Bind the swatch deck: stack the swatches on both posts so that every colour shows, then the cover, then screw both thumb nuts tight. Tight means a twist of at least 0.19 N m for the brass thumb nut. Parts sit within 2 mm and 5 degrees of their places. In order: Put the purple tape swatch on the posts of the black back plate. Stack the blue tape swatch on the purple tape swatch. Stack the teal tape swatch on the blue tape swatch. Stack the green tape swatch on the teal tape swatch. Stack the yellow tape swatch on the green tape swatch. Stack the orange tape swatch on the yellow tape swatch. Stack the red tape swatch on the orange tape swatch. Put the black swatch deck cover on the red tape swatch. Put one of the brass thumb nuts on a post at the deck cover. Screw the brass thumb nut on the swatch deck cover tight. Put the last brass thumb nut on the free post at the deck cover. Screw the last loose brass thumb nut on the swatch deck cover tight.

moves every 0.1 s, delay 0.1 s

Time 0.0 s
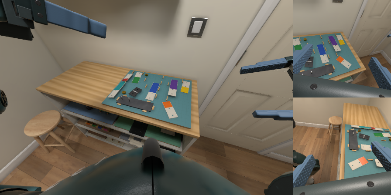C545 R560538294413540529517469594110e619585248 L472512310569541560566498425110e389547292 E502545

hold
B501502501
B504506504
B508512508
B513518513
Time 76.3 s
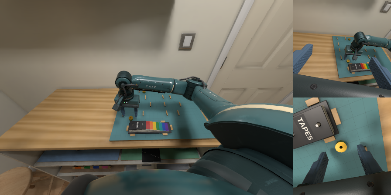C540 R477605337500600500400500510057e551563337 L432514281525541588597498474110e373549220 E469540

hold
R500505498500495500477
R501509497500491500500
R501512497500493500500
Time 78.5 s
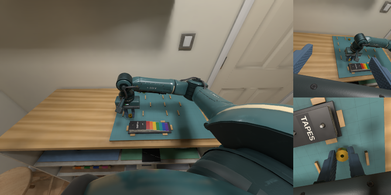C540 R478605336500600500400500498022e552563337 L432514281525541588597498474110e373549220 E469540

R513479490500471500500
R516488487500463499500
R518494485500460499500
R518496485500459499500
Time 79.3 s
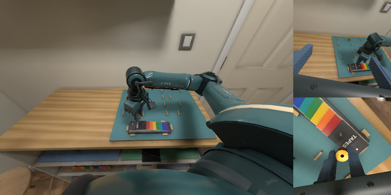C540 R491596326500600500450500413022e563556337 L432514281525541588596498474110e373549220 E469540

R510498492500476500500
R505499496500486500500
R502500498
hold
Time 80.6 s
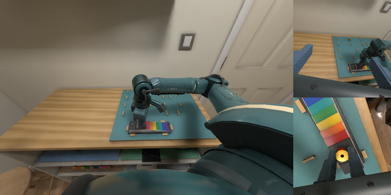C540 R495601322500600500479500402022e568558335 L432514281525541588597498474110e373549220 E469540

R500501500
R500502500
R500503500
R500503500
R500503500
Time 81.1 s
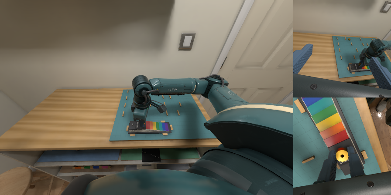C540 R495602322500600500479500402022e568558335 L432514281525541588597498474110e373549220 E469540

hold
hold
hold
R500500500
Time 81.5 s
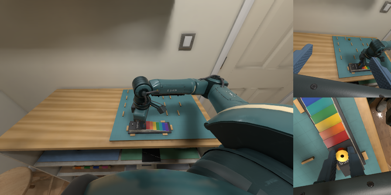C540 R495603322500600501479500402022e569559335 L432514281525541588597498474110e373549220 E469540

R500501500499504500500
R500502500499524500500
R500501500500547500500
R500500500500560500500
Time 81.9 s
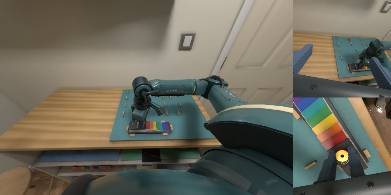C540 R495604322500600500457500410022e569559335 L432514281525541588597498474110e373549220 E469540

R500500500500562500500
R500500500500563500500
R500500500500562500500
R500500501500563500500
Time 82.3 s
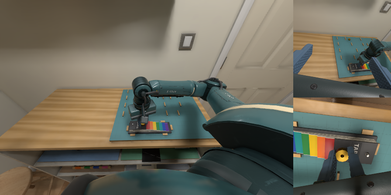C540 R495604322500600500403500476022e568562334 L432514281525541588597498474110e373549220 E469540

R501500501500563500500
R501499501501563500500
R501499500501562500500
R501499500501562501500e501498500
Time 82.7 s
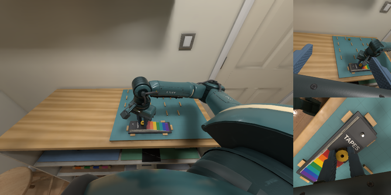C540 R495604322500600500420501561022e568564334 L432514281525541588597498474110e373549219 E469540

R501499500500562501500e503493501
R501499500500563501500
R501499499500563500500
R501499499500562500500
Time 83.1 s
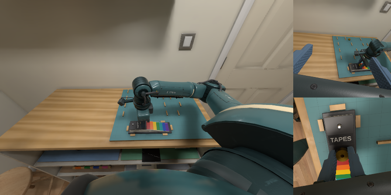C540 R495604322500600500497500600022e568564334 L432514281525541588597498474110e373549219 E469540

R501499499500562500500e500497501
R501499499500563500500e500493502
R501499499500560500500
R501499499500546500500
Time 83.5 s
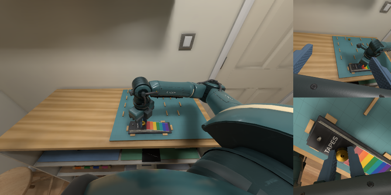C540 R495604322500600500576500565022e568564334 L432514281525541588597498474110e373549219 E469540

R501499498500530500500
R501499498500522500500
R500499498500521500500
R500499499499521500500
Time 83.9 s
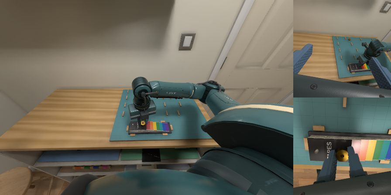C540 R495604322500600501597499525022e568565333 L432514281525541588597498474110e373549219 E469540

R500499499499520501500e501498500
R500499499500520501500
R500499499500520500500
R500499499500520500500
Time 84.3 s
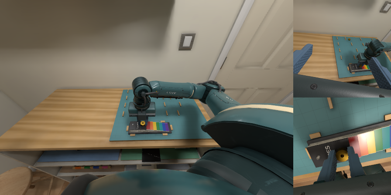C540 R495604322500600500600500496022e568565333 L432514281525541588597498474110e373549219 E469540

R500499499500520501500e501499500
R500499499500521500500e502491503
R500499499500523500500
R500499499500537501500
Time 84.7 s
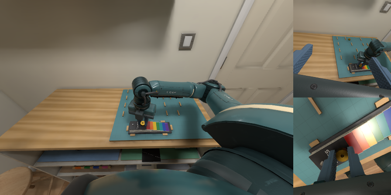C540 R495604322501600500594500466022e568564334 L432514281525541588597498474110e373549219 E469540

R500499499500548501500
R499499499500536501500
R499499499
hold
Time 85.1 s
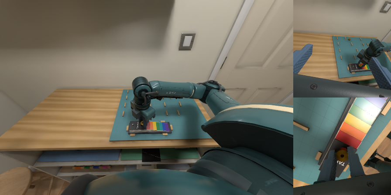C540 R496604322500600500566500424022e568564333 L432514281525541588597498474110e373549219 E469540

hold
R500500500500500500500
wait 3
R500500500500500500515
R500500500500500500509
hold
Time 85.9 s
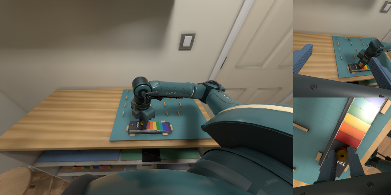C540 R496604322501600500565500424024e568565333 L432514281525541588597498474110e373549220 E469540

hold
R500500500500490500500
R499499499500467500500
R499499499500448500500
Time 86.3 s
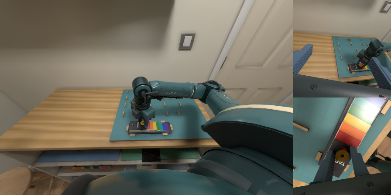C540 R496604322500600500568500427031e568564334 L432514281525541588597498474110e373549220 E469540

R500500500500439500500
R500500500500438500500
R500500500500437500500
R500500500500437499500
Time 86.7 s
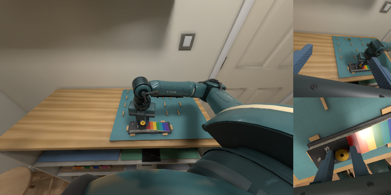C540 R495604322500600500600500499031e568563334 L432514281525541588597498474110e373549220 E469540

R500500500500438499500
R500500500500438500500
R500500500500438500500
R500500500500437500500
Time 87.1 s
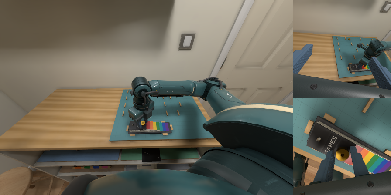C540 R495604322500600500564500577031e568561335 L432514281525541588597498474110e373549220 E469540

R500500500500437500500
R501500500500437500500
R501500500500438499500
R500500500500438499500
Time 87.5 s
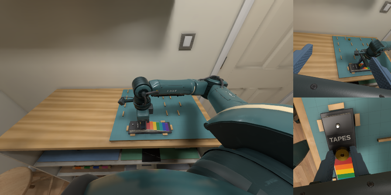C540 R495604322500600500480500598031e568559335 L432514281525541588597498474110e373549220 E469540

R499500500500438500500
R500500500500437500500
R500500500500437499500
R500500500500437499500e501492502
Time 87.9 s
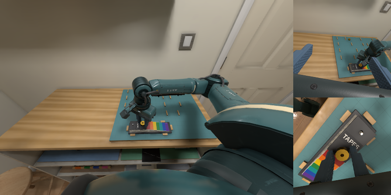C540 R495604322500600500411500546031e569558335 L432514281525541588597498474110e373549220 E469540

R500500500500438499500
R500500500500438500500
R500501500499438500500
R500501500500437499500
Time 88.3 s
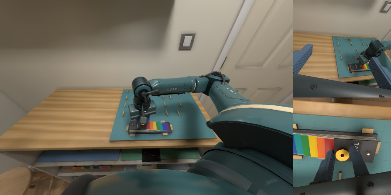C540 R495604322500600500409500460031e569555336 L432514281525541588597498474110e373549220 E469540

R500500500500437499500
R500500500500447500500
R500500501500470500500
hold
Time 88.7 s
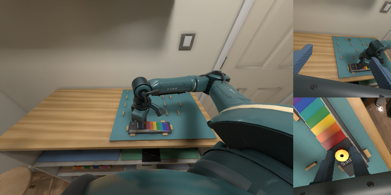C540 R495604322500600500470500405031e569554336 L432514281525541588597498474110e373549220 E469540

hold
R500500500500500500478
hold
hold
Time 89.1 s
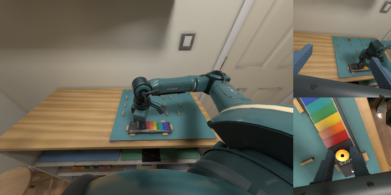C540 R495604322500600500479500402029e569554336 L432513281525541588597498474110e373549220 E469540

R500500500
R500500500500502500500
R500500500500520500500
R500500500500544500500
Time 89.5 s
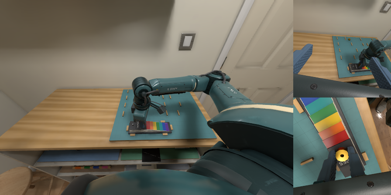C540 R495604322500600500478500402022e569554336 L432513281525541588597498474110e373549220 E469540

R500500500500559500500
R500500500500562501500
R500500500500562501500e501502499
R500500500500562501500
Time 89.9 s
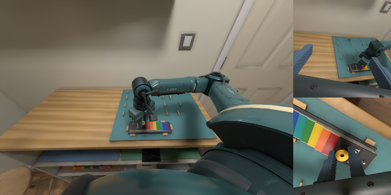C540 R495604322500600500419500442022e569556336 L432514281525541588597498474110e373549220 E469540

R500500500500562501500
R500500500500563501500
R500500500500563501500e501503499
R500500500500563501500
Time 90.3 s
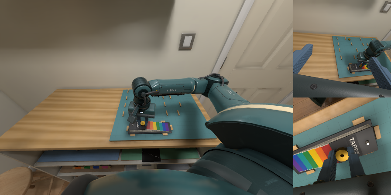C540 R495604322501600500404501527022e568558335 L432514281525541588597498474110e373549219 E469540

R500500500501562501500
R500500500501562501500
R500500500501563501500e502501500
R500500500501563501500
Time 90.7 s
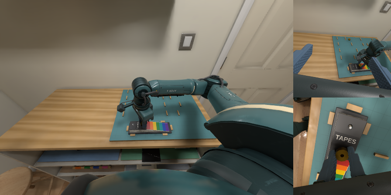C540 R495604322500600500460501592022e568559335 L432514281525541588597498474110e373549219 E469540

R500500500501562500500
R500500500500562500500
R500500500500563500500
R500500500501563500500
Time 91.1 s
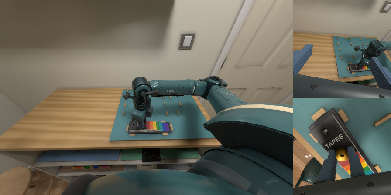C540 R495604322500600500546500589022e568560335 L432513281525541588597498474110e373549220 E469540

R500500500501563500500
R500500500500562501500
R500500500500563501500e501502499
R500500500500562500500
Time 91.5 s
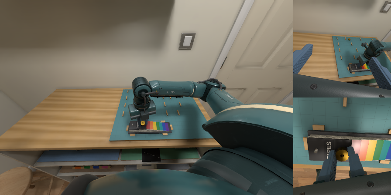C540 R495604322500600500598500519022e568563334 L432513281525541588597498474110e373549220 E469540

R500500500500563501500
R500500500500561501500
R500500500500543500500
R500500500501519500500
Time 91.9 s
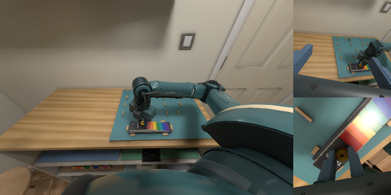C540 R495604322500600500577499436022e568565333 L432513281525541588597498474110e373549220 E469540

hold
hold
R500500500500500500514
R500500500500500500508
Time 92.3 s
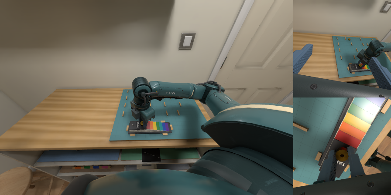C540 R495604322501600500565499424022e567565333 L432513281525541588597498474110e373549220 E469540

hold
hold
R500500500500498500500
R500500500500479500500
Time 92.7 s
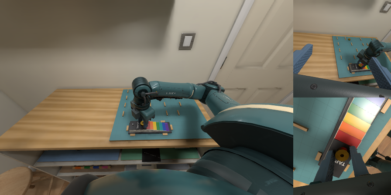C540 R495604322501600500565499424030e567565333 L432513281525541588597498474110e373549220 E469540

R500500500500456500500
R500500500500442500500
R500500500500438500500
R500500500500437500500
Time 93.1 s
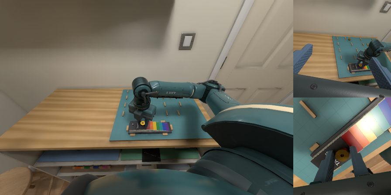C540 R495604322500600500594500466030e568564334 L432513281525541588597498474110e373549220 E469540

R500500500500437500500
R500500500500437500500
R500500500500438499500
R500500500500438500500
